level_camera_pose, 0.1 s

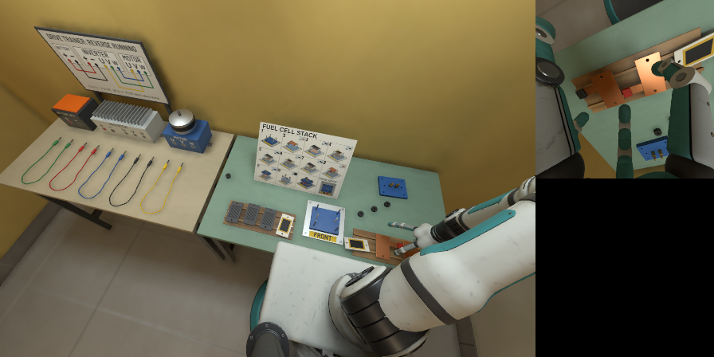R 552 844 205, 0 100 0, -1 0 100, 133, tips 0 -119 127, 68 -22 147, 62 85 139, 0 0 139, -67 -22 147. Base. Camera 964, 0 86 51, 100 0 0
R638711301500600500499500600133t500500500i500500500m500500500r500500500l500500500 B500500500

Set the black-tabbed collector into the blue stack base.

R640711301500600500474500596139t500500501m504505495r502497497
